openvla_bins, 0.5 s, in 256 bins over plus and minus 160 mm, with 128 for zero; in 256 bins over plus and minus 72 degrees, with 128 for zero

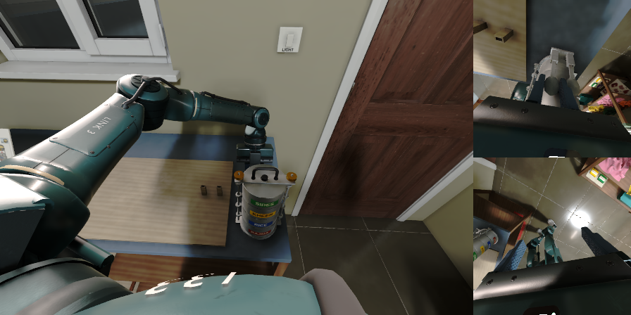R 448 170 159, -1 73 68, 62 54 -57, 110. L 55 74 628, 0 92 39, 100 2 -3, 28. Base. Head 23 43. Camera 612, 0 -73 -68

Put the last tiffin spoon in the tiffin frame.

128 128 128 128 128 128 255 128 134 134 128 128 128 0 128 128 128 128 128
